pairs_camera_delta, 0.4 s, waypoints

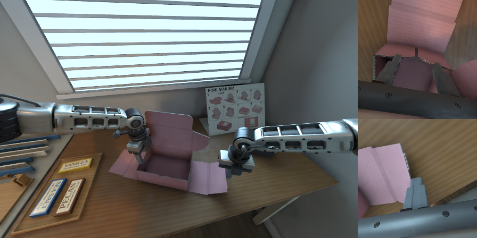R 207 232 495, 1 81 59, 98 12 -17, 0. L -161 165 551, 1 80 60, 21 -59 78, 61. Base. Camera 545, 0 -80 -59

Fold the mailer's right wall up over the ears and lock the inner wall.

R: position x=+18 y=+40 z=+26 rotation rx=+0.0 ry=-0.2 rz=+0.2 | L: position x=-2 y=+12 z=+6 rotation rx=-0.5 ry=-0.1 rz=+0.1 grip=-1 | base forward=+0 left=+0 turn_left=+0.0
